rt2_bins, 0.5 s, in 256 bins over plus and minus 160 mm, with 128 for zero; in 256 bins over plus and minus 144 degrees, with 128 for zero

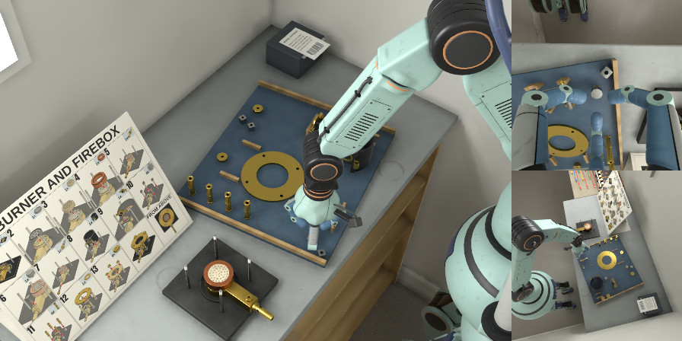R 333 218 53, 1 0 -100, 49 87 0, 34, tips 0 -25 132, 22 12 133, -21 12 133. Base. Camera -48 901 1229, 39 -49 -78, -79 -61 0

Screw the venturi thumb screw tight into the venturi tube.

0 128 128 104 128 128 128 195 128 128 128 128 128 128 128 128 128 128 128 128
